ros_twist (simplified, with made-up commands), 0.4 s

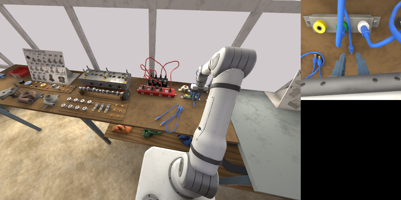R 573 -101 64, -31 -3 -95, 11 -99 0, 23. Base. Head 10 50. Camera 0 163 672, 63 11 -77, 17 -98 0

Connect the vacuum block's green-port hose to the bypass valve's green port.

twist: {linear: {x: -0.023, y: -0.005, z: -0.103}, angular: {x: 0.01, y: 0.08, z: -0.04}}
gripper: {position: 0.020}
cmd_vel: {linear: {x: 0.000, y: 0.000}, angular: {z: 0.000}}
head: {pan: 0.00, tilt: 0.00}
